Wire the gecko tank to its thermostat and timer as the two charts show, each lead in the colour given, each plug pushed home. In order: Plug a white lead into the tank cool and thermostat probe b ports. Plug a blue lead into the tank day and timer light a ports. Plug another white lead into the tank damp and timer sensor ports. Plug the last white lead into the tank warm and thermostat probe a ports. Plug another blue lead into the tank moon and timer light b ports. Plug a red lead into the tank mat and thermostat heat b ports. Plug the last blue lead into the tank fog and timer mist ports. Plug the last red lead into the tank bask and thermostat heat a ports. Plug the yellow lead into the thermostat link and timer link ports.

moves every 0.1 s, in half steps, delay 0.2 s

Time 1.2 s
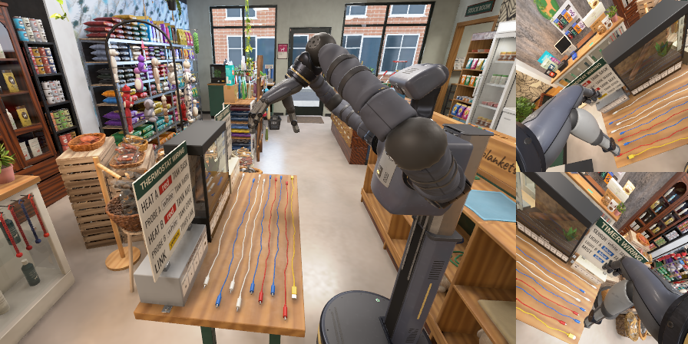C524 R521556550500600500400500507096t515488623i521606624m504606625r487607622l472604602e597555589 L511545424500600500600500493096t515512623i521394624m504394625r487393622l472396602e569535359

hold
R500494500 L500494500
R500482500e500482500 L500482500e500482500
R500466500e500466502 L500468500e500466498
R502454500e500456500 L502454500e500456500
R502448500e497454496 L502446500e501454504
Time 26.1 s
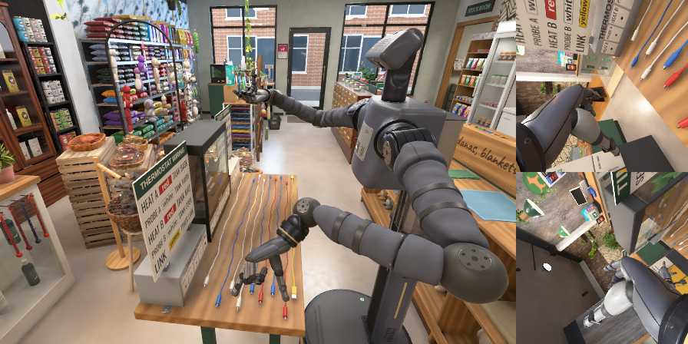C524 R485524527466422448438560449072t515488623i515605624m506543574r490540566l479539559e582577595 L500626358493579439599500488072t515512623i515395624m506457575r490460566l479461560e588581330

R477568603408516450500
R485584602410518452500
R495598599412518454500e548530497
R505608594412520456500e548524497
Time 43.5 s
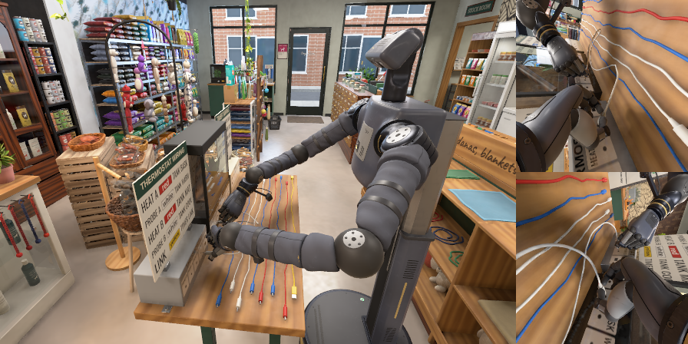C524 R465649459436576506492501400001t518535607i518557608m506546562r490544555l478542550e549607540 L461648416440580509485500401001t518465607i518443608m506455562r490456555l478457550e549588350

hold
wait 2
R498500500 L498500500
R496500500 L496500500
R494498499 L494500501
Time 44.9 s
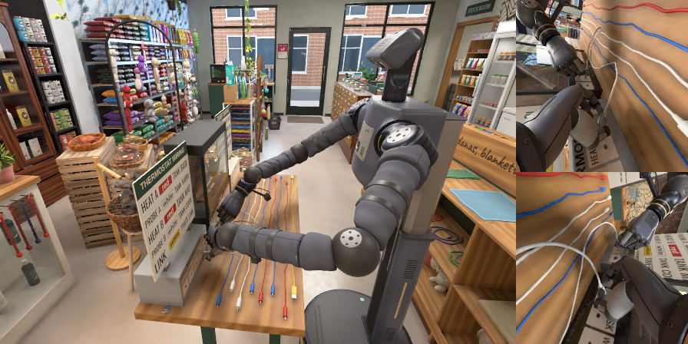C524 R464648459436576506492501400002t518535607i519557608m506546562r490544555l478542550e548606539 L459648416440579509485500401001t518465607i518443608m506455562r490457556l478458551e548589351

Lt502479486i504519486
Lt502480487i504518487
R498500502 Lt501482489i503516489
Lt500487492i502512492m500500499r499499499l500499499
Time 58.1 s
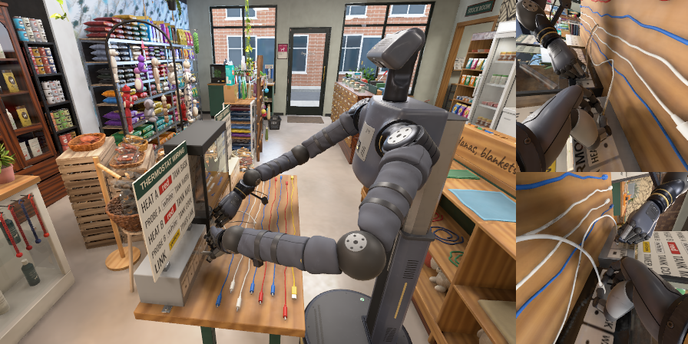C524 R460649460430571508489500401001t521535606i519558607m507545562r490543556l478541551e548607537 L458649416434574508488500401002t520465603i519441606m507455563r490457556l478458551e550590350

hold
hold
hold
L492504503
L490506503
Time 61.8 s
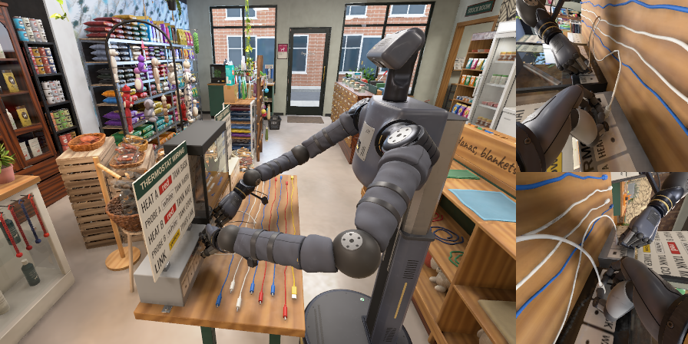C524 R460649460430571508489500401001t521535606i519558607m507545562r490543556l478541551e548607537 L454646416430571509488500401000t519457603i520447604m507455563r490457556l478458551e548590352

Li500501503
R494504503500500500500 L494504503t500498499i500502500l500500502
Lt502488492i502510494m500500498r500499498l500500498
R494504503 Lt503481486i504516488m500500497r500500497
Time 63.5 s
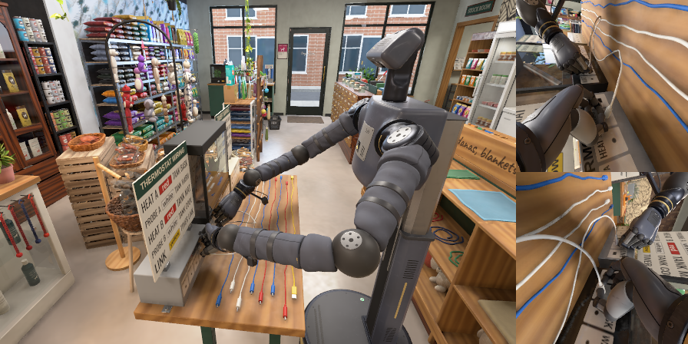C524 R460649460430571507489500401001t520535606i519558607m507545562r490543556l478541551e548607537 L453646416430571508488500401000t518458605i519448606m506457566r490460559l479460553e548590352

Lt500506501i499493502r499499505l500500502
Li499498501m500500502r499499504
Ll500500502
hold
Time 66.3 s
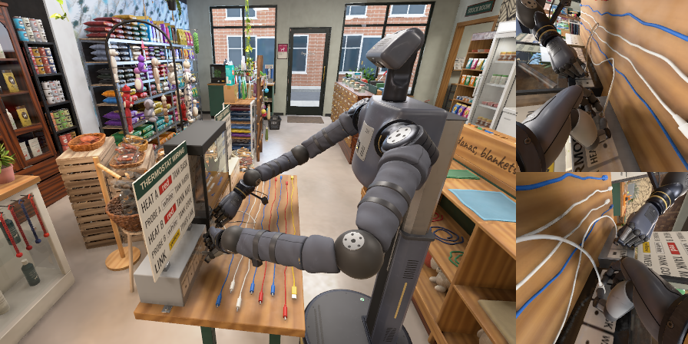C524 R460649460430571507489500401001t520535606i519558607m507545562r490543556l478541551e548607537 L458649416434575507489500401006t518468606i518437608m506457574r491460566l479460559e549590351

Lt500495500i501506500
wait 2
Lt500502500i500501499
Lt501494496i502508495m500500498r500499499l500500499
Lt502486491i503515490m500500497r500500497l500500497
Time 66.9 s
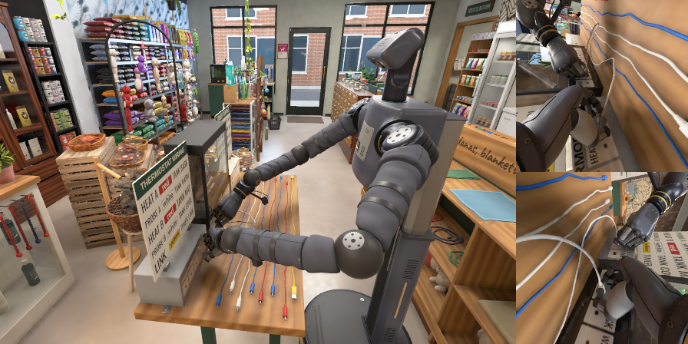C524 R460649460430571507489500401001t520535606i519558607m507545562r490543556l478541551e548607537 L458649416434575507489500401001t518465607i518441609m506457574r491460566l479460559e549590351

Lt503480487i504519487m500500497
Lm500500497r500500497
Lt502481488m500500497r500500497l501499498
Lt502485491i503515491m500500497l501499498
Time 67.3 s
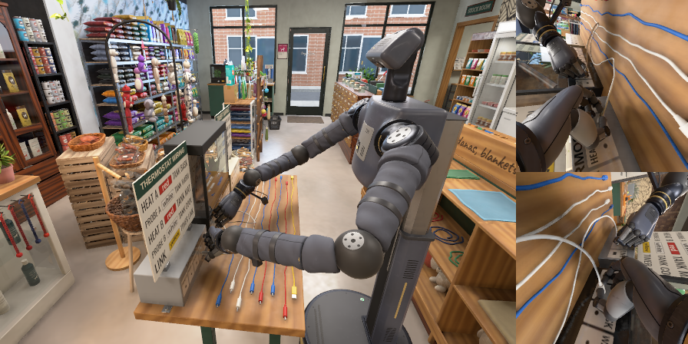C524 R460649460430571507489500401001t520535606i519558607m507545562r490543556l478541551e548607537 L458649416434575507489500401000t518465606i519442608m506457572r491460563l479460557e549590351

Lt501490494i502511494m500500497r499500497l501499498
L498502496t501491495i502510495m500500497r499500497l500500498
Lm500500497l500500498
L494500497m500500497r500499497l500500498
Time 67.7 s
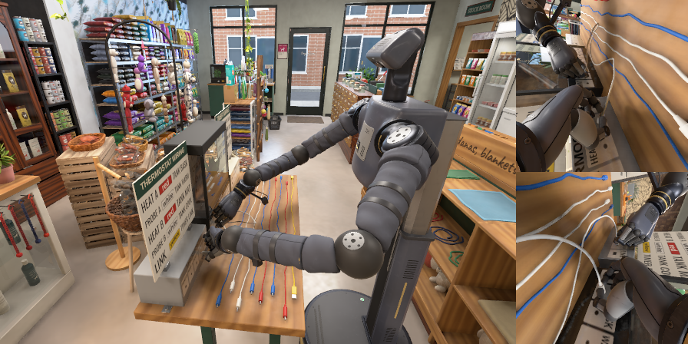C524 R460649460430571507489500401001t520535606i519558607m507545562r490543556l478541551e548607537 L458649416434575508488500401000t518465606i518442608m506457568r491460560l479459555e549590351

L492498497
Lt501490494i501511494m500499498l500499498
L492500499t501488493i502513492r500499499
Lt502486492i503515491r500498499
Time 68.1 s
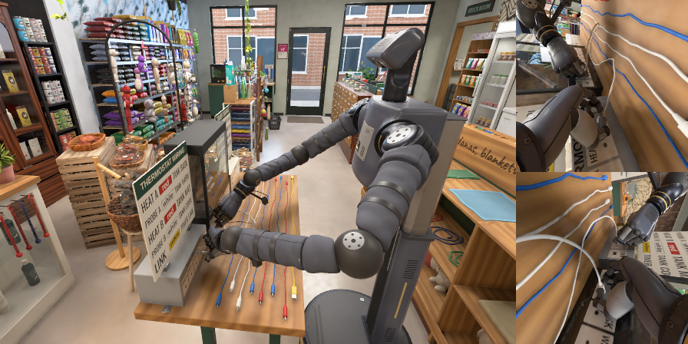C524 R460649460430571507489500401001t520535606i519558607m507545562r490543556l478541551e548607537 L457649416434575508488500401000t518465606i519442608m506457565r490459557l479459552e549590351

Lt502483490i504517489m500499499
Lt502481489i504519488
Lt503480487i505520486
hold
L490498499
L488498499
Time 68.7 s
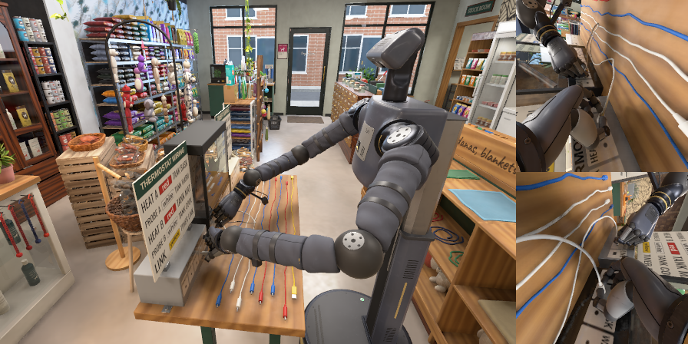C524 R460649460430571507489500401001t520535606i519558607m507545562r490543556l478541551e548607537 L457649416434575508488500401001t518465606i518442608m506455563r490458556l478458551e549590351

L484496498
L479496496
L475494497500498502500
L475496497501498506500
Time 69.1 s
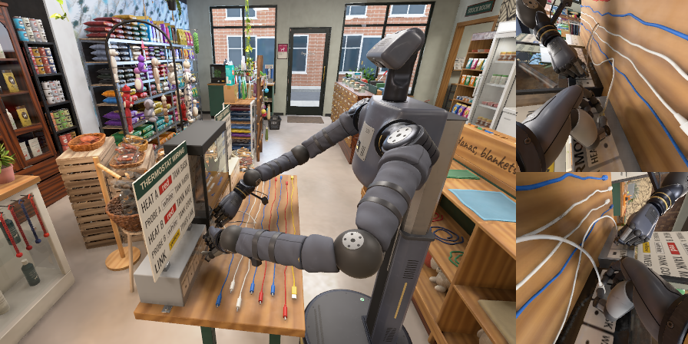C524 R460649460430571507489500401001t520535606i519558608m507545562r490543556l478541551e548607537 L457649416435575508488500401001t519465606i518442608m506455563r490458556l478458551e549590351

L479496494501498512500
L481496494501498512500
hold
Lt497481488
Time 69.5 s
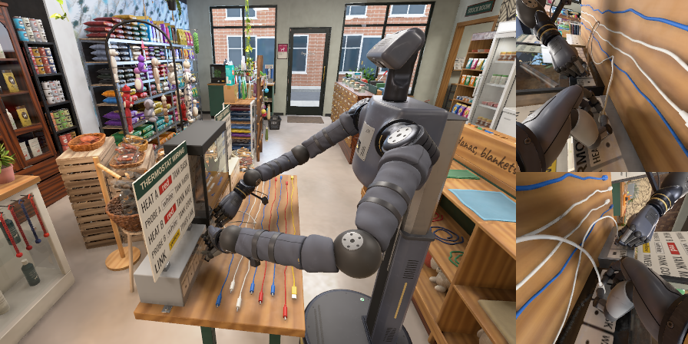C524 R460649460430571507489500401001t520536606i519558608m507545562r490543556l478541551e548607537 L456648416432573509488500401001t522464605i518442608m506455563r490458556l478458551e549591351

hold
hold
L481498492
hold
L477498491
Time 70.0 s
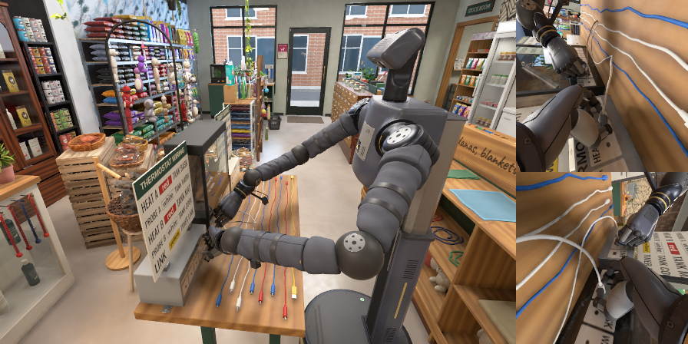C524 R460649460430571507489500401001t520536606i519558608m507545562r490543556l478541551e548607537 L456648416430571509487500401001t522464605i518442608m506455563r490458556l478458551e549591351

L477496493
L477496493
L477496491
Rt500520487i504479485 L475496491t499480488i505521486
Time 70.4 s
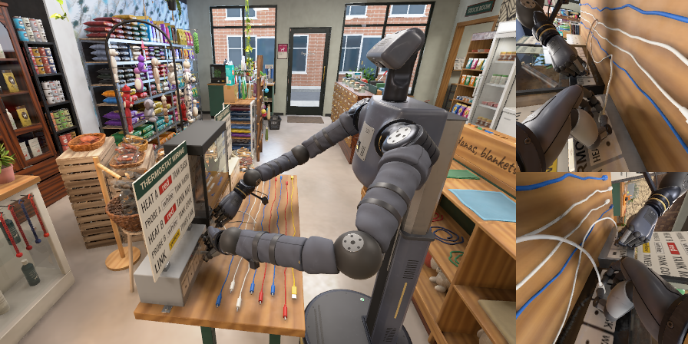C524 R460649460430571507489500401001t520536606i519558608m507545562r490543556l478541551e548607537 L455648416431571509487500401001t522464605i518442608m506455563r490458556l478458551e549592352

hold
hold
Rt500511494i502489493 L487500493500498500500t499490495i502512494
Rt499500500i500499500 L498502496500500500500t500501500i500501500
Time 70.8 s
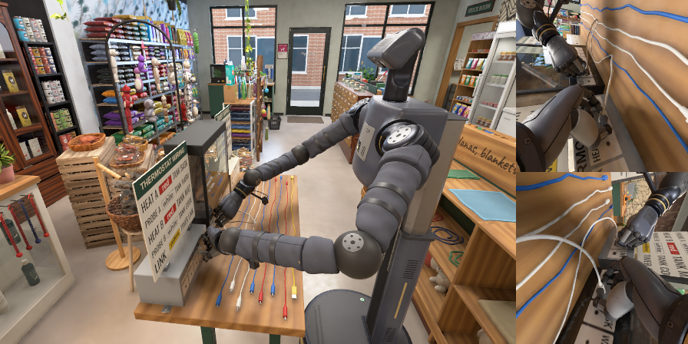C524 R460649460430571507489500401001t520536606i519558608m507545562r490543556l478541551e548607537 L455648416431571509487500401001t522464605i518442608m506455563r490458556l478458551e549592352

R496504502t500498500i500501500 L500502496t500502500i500499500
R498500502t499497500i499503500 L500500498t500503500i500497500
R504490502t500496501i499504500 L506490499t500504501i499496499
R516478498500500498500t500497500 L516478498500500498500t500503500
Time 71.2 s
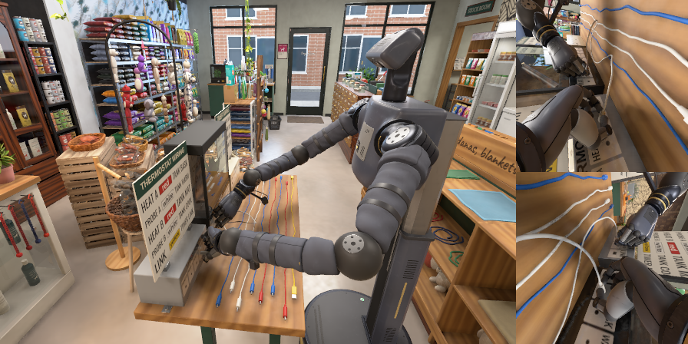C524 R459649460430571508489500401002t520534606i519559608m507545562r490543556l478541551e548608537 L455648416431571509487500401002t522465605i518441608m506455563r490458556l478458551e549592351

R538466496499500492500i499503500m500499502r500499502l500499502 L538466496499500492500t499501500i500498500m500501502r500501502l500501501e513464470
R554458500499502488500t498499500m500499507r500498503 L553460492499498488500t498501500i500499500m500501506r500501504l500501504e520452462
R558468530499514488500m500498507r500498507l500498505 L553468484499486488500t497501500m500502507l500501503
R551482561499526490500m500499507r500500504 L544482477499474490500t497501501m500501507r500501506l501501505
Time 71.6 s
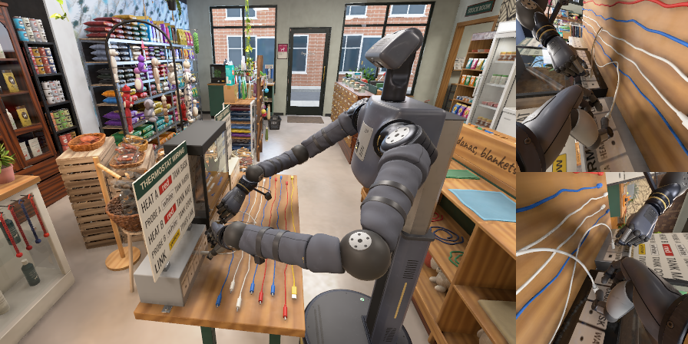C524 R467642460434575508489500401007t520531606i518563608m507544565r490542558l478541553e550607541 L462642415434575508488500401007t521468606i518437608m506456565r490458558l478459552e553584345

R539492578497534492500t499500500m500500505r500499503 L530492477499466492500m500500506l500500503
R529498583498536496500m500500504r500500502l501500502 L518500478502464496500r500501505l500500503
R524502586500536498500 L512502479502464498500r500500502l500500502
R522504586502536498500r500500502l501500502 L509502477500466498500m500500501r500500502
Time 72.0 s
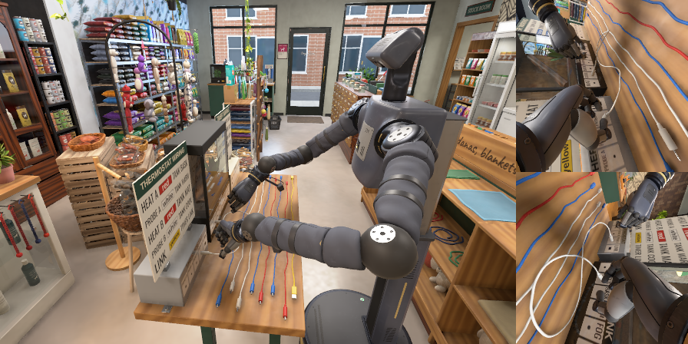C524 R476640473441578519469499405007t518531607i518563608m507543572r490541562l478539556e557611549 L469640410438578495508499400007t518469606i518437608m506457572r490459563l478460557e557578340

R520504586502536500500r500500502l500500502 L507504475500464500500
R518504587502536500500 L505504475500464500500l500500501
R518504587500536500500 L504504477500464500500
R516504587500536500500r500499501 L502504478500464500500
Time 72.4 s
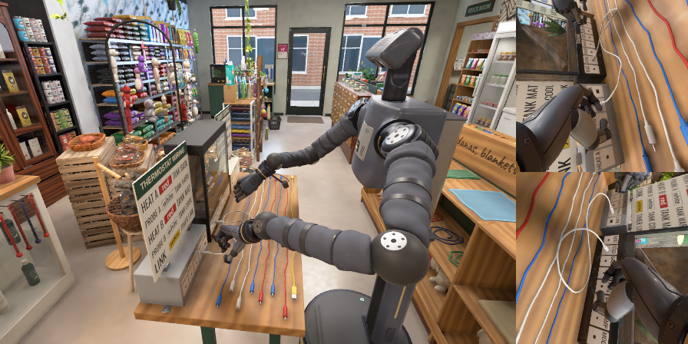C524 R481641496450579536442500419007t518531607i518563608m507543574r490541565l479539559e569615558 L472640403443579477537500407007t518469607i518437608m506457574r490460566l478460558e562581338

R516504587502536500500m499501501 L503504475500464500500l501501501
R514504585502536500500 L503504477498464502500
R514504585502536500500 L502504478498464502500
R512504587502536500500 L502502478500464500500
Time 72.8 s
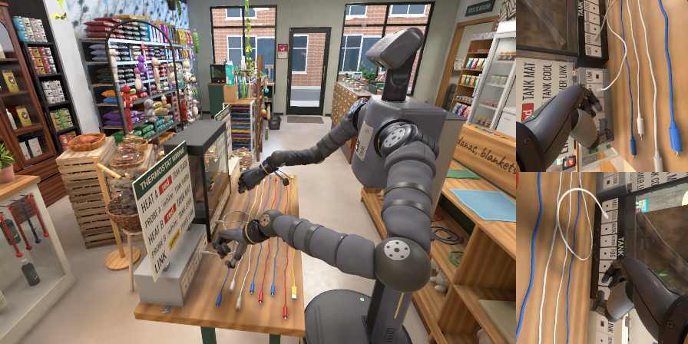C524 R485641516461579548422500438008t518531607i518564608m506544574r490540566l478539559e577617564 L473641397451578462561500421007t518469607i518437608m506457574r490460566l479461559e564587339

R510504587500536500500 L502504478500464500500
R510504587500536500500 L502506478498464500500e489516513
R510504587502536500500 L500504478498464500500e487516513
R510506587502536500500e510492517 L497504476500466500500
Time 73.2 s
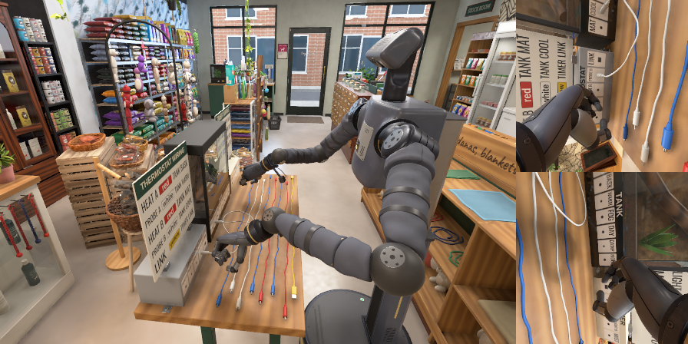C524 R488642535476579557408500461008t518531607i518564608m506544574r490540566l478539559e583616568 L473642392463578450580500440007t518469607i518437608m506457574r491460566l479461560e563591342

R508508588500536500500 L500508478500466498500
R506510588502536500500 L499510476498464500500
R508516590502536498500 L499514476498464500500
R508524588500534500500 L499522476500466500500
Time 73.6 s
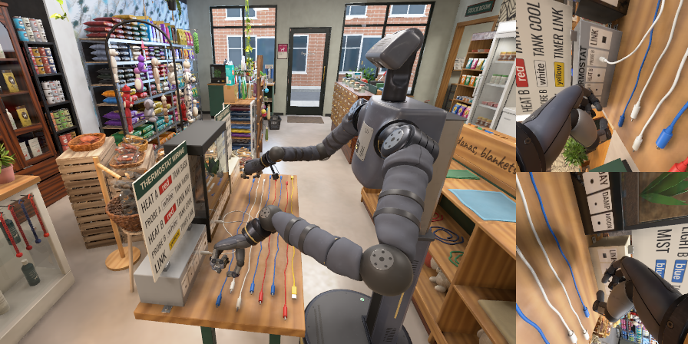C524 R491644555493578562401500488008t518531607i518564608m506544574r490540566l478539559e585615571 L474644386478578442593500464007t518469607i518437608m506457574r491460566l479461560e561596346

R506532574500528500500 L497532476500472500500
R506536554502520500500 L498538478498478500500
R503530530502510500500 L498534486500486500500
R502522514500504500500 L499526492
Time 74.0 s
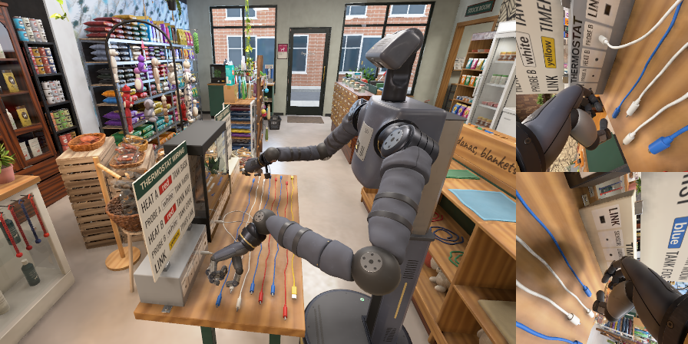C524 R493650571506578562400501508008t518531607i518564608m506544574r490540566l478539559e587615572 L474649381490578439599500484007t518469607i518437608m506457574r491460566l479461560e560600349

R500512504 L502514496
R502504500
L500500500
R500500500
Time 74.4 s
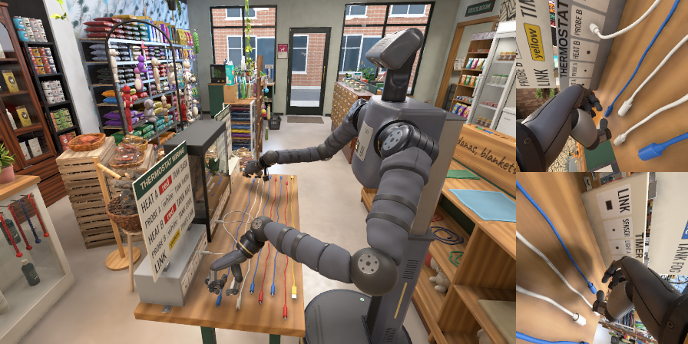C524 R493654574508578562401501512008t518531607i518564608m506544574r490540566l478539559e588616571 L474654380493579439599500488007t518469607i518437608m506457574r491460566l479461560e560602351

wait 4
L502498500
hold
R502498500 L502498500
hold
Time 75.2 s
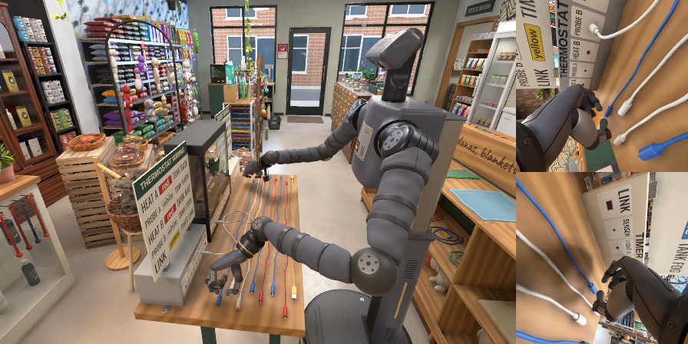C524 R493654574508578562401501512008t518531607i518564608m506544574r490540566l478539559e588616571 L474654380492579439599500488007t518469607i518437608m506457574r491460566l479461560e560602351

hold
hold
R502510500 L490506499498498500500
R504520500500498502500 L480514500
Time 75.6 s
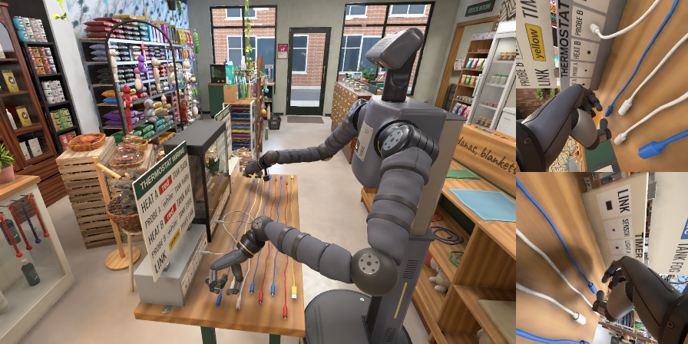C524 R493654573508578562401501512008t518531607i518564608m506544574r490540566l478539559e588616572 L474654380492579439599500488007t518469607i518437608m506457574r491460566l479461560e560602351

R502524500 L484518504
R500520502 L494520503
R500516500 L500520500
R502512500 L502518500
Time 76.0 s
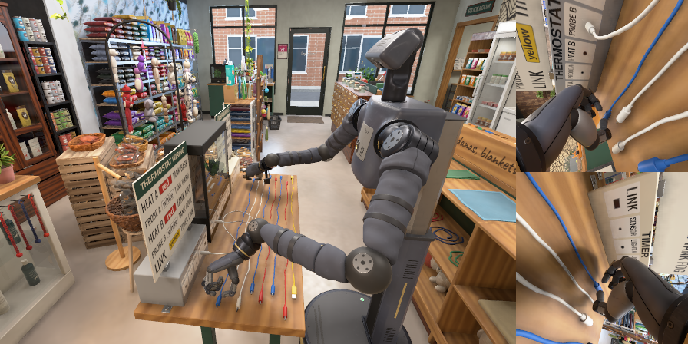C524 R494658574507578562401500511008t518531607i518564608m506544574r490540566l478539559e589617571 L471657380493578438599500489007t518469607i518437608m506457574r491460566l479461560e558604354

R502510500 L502512500
R500508500 L500508500
hold
Ri500499500
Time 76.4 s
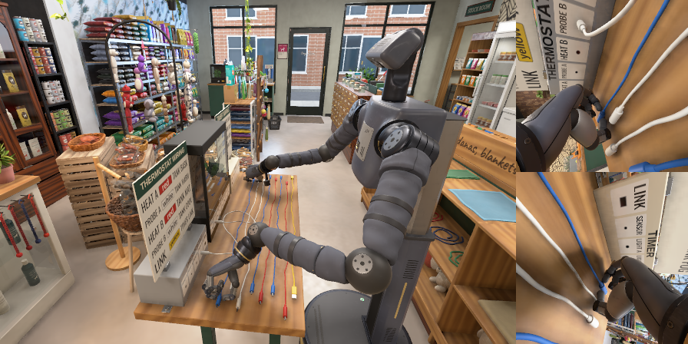C524 R494660574506578562401500511008t518531606i518564608m506544574r490540566l478539559e590617570 L471660380493578438599500489007t517469606i518437608m506457574r491460566l479461560e558605355

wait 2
R498504500t500505500i500495500 L500506502t500495500i500505500
R496504500 L500506504
hold
Ri500495500 Li500505500
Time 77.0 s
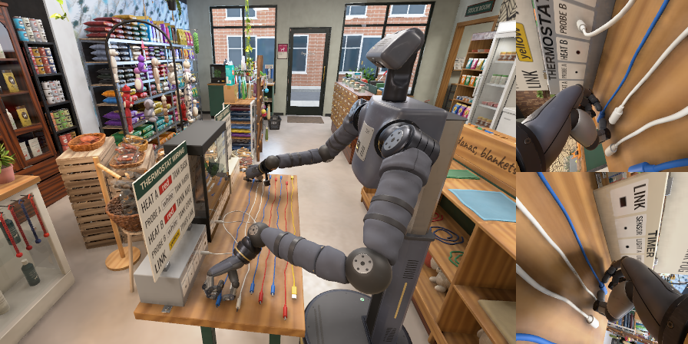C524 R494660574506578562401499511005t517533606i518562608m506544574r490540566l478539559e590618570 L471660380492578438599501489005t517467606i518438607m506457574r491460566l479461560e558605355

R502496498t500499500 L502498504t500502500
R502486496t500496500i500499500 L505488506t501501499i501503499
R499472488t501505497i501493496m500500498r500500499l501500499 L509472511t502492495i502508495m500500498r500500498l500500498
R498460478500498500500t501512494i502489493m500500497r500500497l501500497e488492503 L515462523t502486492i502511492m500500497r500500497
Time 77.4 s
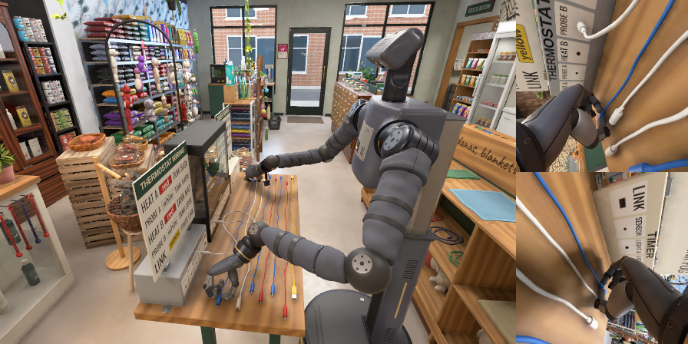C524 R494659573506578562401500511002t517534607i518559609m506544574r490540566l478539559e589618570 L471659380493578438599500489002t517466606i518442608m506457574r491460566l479461560e558605355

R501464472500490500500t501511495i502490495m500500497e495488511 L521464546500508500500t501491496i501506496m500500497l501500497
R503472475502480500500t500498502i500500503m500500502r500500501l500500501 L524472568500518500500t500490496i501508497m500500497r500500497
R504480483502472500500t500499503i500499504 L523480582498528498500m500500497r499500497l501499497e491502509
R505488491500468500500 L520488586498532498500m500500497e489502511
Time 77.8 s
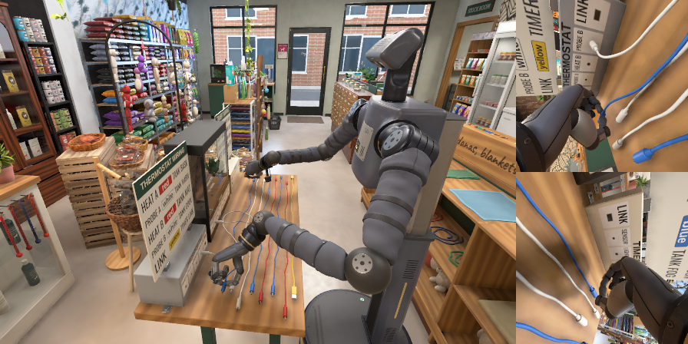C524 R493651568501578563400500503000t518540604i520552605m506543571r490540563l479539557e589615573 L475651390488578439598500482001t518465606i518442607m507457571r491460563l479461557e558605355

R506496495500478500500t500503501i500498500l500500501 L512494555500520500500i502508495m500500497r500500497l500500498
Rt500504500 L504498518m500500497r500499497l500500498
Rt501506497i501494496m500500499 Li502509494m500500497l500500498
Ri501493496m500500497r500500497l501500497 Li501509495m500500497r500499498l500499498
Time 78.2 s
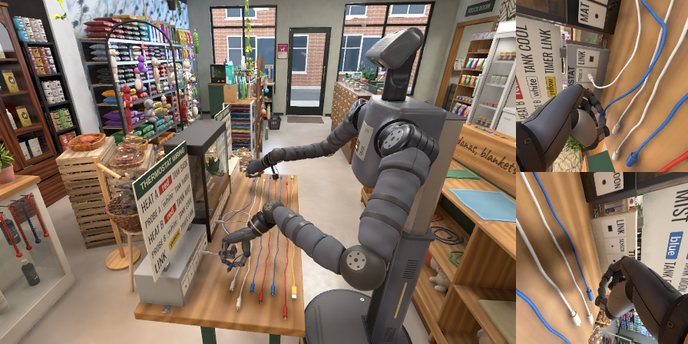C524 R494650567492578563401500487000t518539607i519552608m506543574r490540566l479539559e592612577 L478649402479577440594500467000t517465606i518442608m507456567r490460560l479460554e557605357

Rt500501498i500497498 Lr500499498
Rt500501499m500500497r500500497 Lm500499498l500499499
Rt500501499m500500497r500500497l500500498
Rm500500497r500501498l500501498 Lt502491495r499499499l500499499
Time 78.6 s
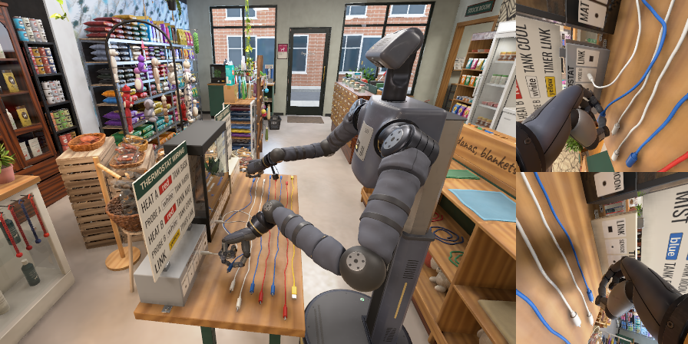C524 R494650566492578563401500487000t518540606i519551607m506544571r490540563l479539557e593612577 L478650402480578440595500467000t517465606i518442608m507456564r490459557l479459552e557605357

hold
L500500500
hold
Rt500501499i500499499
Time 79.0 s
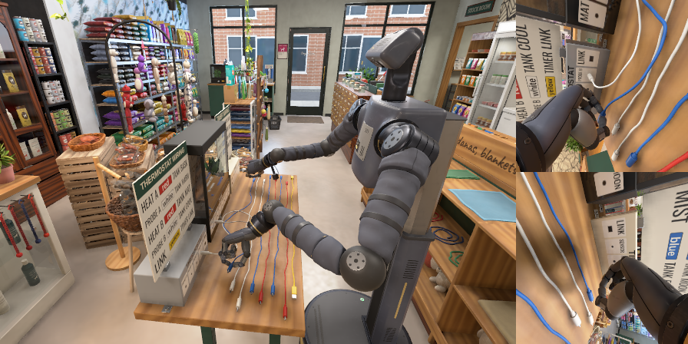C524 R494650566492578563401500487000t518539606i519551607m506544568r490541561l479540555e593612577 L478650402480578440595500467001t518465606i518442608m507455563r490458556l478458551e557605357

R501504506500506500500t500498500i500503500m500500501r500500501l500500501
R500508514500514500500t500493501i499509500m500500502r500500502l500499503
R498510520498520500500t500491502i498512501m500501504r500499505l500498503
R499512524498522500500t500493501i499510501l500499503
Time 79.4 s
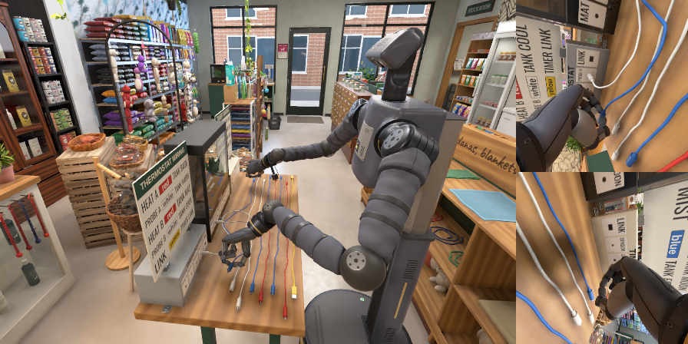C524 R494650568494578563400500491000t517538606i519552607m506544569r491541561l479540555e592612577 L478650402480578440595500467001t518465606i518442608m507455563r490458556l478458551e556605357

R499512524500522500500m500500502r500500502
R498510520500520500500t500499499i500502500m500500502r499500501
R500506516500514500500l500500501
R501504508500508500500m500500502
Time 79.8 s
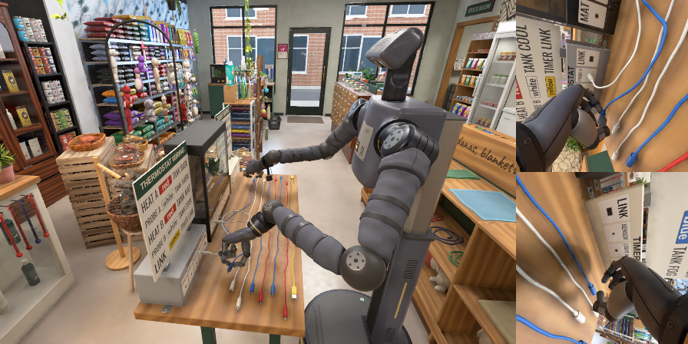C524 R494653572504578562400500507008t517531607i518564608m506544572r491540565l479539559e590615574 L478650402480578440595500467001t518465606i518442608m507455563r490458556l478458551e556605357

R500502504500504500500
hold
hold
R500502500
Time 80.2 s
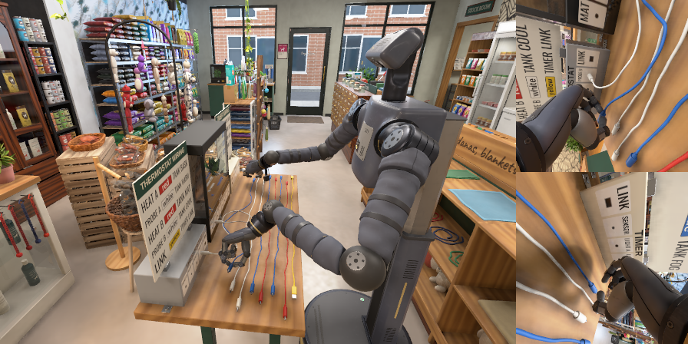C524 R494654574508578562401500513008t517531606i518564608m506544574r490540566l478539559e589616572 L478650402480578440595500467001t518465606i518442608m507455563r490458556l478458551e556605357

R500508500500502500500
R502516500500502498500
R502518500
R500520500
R500516500
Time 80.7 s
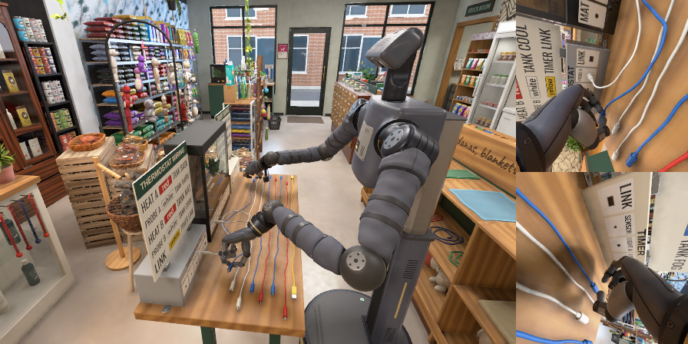C524 R494655574509578562401500514008t517531606i518564608m506544574r490540566l478539559e589616571 L478650402480578440595500467001t518465606i518442608m507455563r490458556l478458551e556605357

R500510500
R494506501
R490504501
R490502501
